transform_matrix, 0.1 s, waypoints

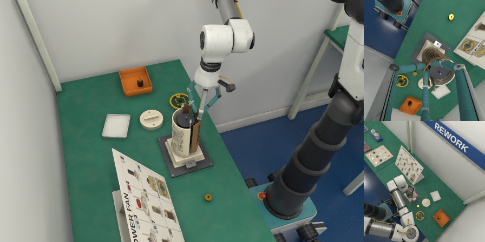R 428 -171 222, 5 0 -100, 100 5 5, 15, tips 0 -2 198, 15 13 200, -15 13 200. Base. Camera 701 428 979, -20 -60 -78, -96 29 3
matrix: -0.052 0.997 0.053 0.428 0.999 0.052 0.003 -0.171 0.000 0.053 -0.999 0.222; gripper: 0.015; thumb: 0.000 -0.002 0.198; index: 0.015 0.013 0.200; middle: -0.015 0.013 0.200
base: 0.000 0.000 0.000

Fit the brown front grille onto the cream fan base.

matrix: -0.051 0.997 0.054 0.431 0.999 0.051 0.002 -0.171 0.000 0.054 -0.999 0.219; gripper: 0.014; thumb: 0.000 0.006 0.195; index: 0.015 0.008 0.200; middle: -0.016 0.009 0.200
